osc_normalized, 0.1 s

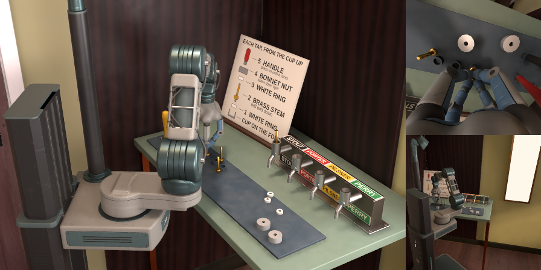R 273 384 70, 0 0 -100, -7 100 0, 3, tips 0 -12 157, 11 0 158, 0 11 157, -11 0 157. Base. Camera 382 -1356 1011, -6 88 -46, 100 6 -2

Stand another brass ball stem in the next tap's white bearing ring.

[0.000, 0.001, 0.015, 0.000, 0.000, 0.000, 1.00, 0.000, 0.000, 0.000, 0.000, 0.000, 0.000, 0.000, 0.000, 0.000, 0.000, 0.000, 0.000, 0.000, 0.000, 0.000]
